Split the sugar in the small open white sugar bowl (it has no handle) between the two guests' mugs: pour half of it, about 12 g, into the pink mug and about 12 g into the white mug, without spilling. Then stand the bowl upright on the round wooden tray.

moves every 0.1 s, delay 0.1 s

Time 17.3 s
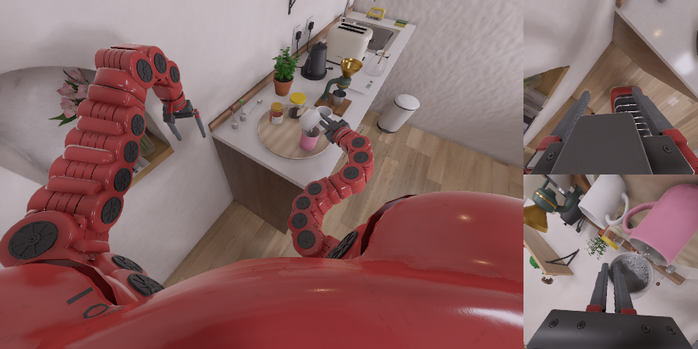C559 R560627398467522592426554460009e546629307 L433627367500600500598500517080e426562319

R501498498502500503500
hold
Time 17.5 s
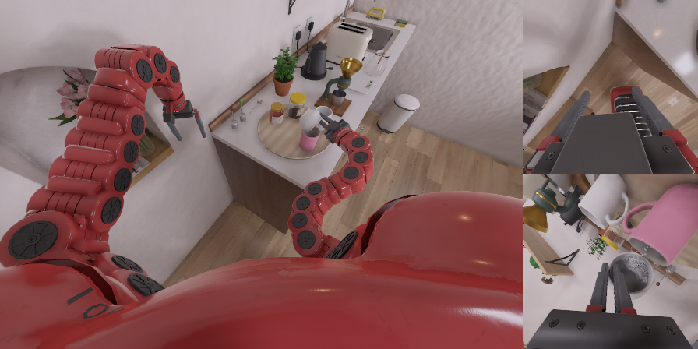C559 R560627398467522592426554460009e546629307 L433627367500600500598500517080e426562319

hold
hold
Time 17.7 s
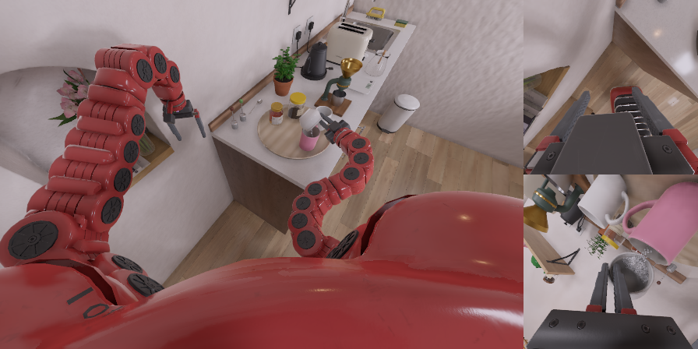C559 R560627398466520592425553461009e546630306 L433627367500600500598500517080e426562319

hold
hold
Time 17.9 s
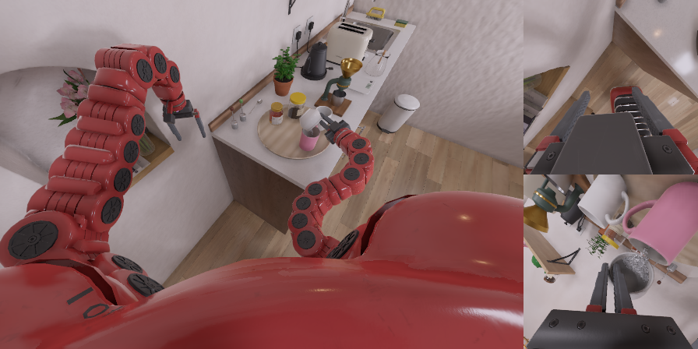C559 R560627398466520592425553461009e546630306 L433627367500600500598500517080e426562319

hold
hold
